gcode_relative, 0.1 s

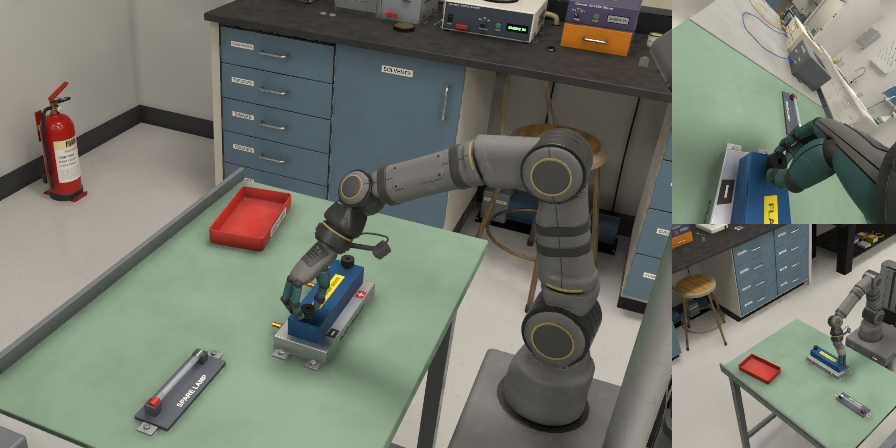R 456 81 85, 0 -2 -100, 57 82 -2, 17, tips 13 24 104, 19 55 105, 3 52 105. Base. Camera 43 1015 842, 32 -80 -50, -92 -40 5

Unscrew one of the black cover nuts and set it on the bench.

G91 G1 X-0.4 Y0.5 Z0.2 A0.2 B0.1 C12.9 S2.2
